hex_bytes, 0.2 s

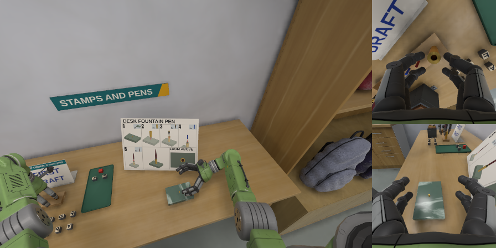R -15 699 384, -89 38 -24, -26 0 97, 97, tips 18 -57 146, 18 56 146, -18 56 146, -18 -57 146. L -636 727 318, 0 100 0, 89 0 -45, 37, tips 18 26 147, 18 -26 147, -18 -26 147, -18 26 147. Base. Camera 788, 0 66 75, 100 0 0

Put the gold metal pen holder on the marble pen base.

7D07EB7DA7F37FE80639C8008008008008008008008008008008008008008008007FF80080EB808007E08008008267FD8008267FD8007DA7FD800800800
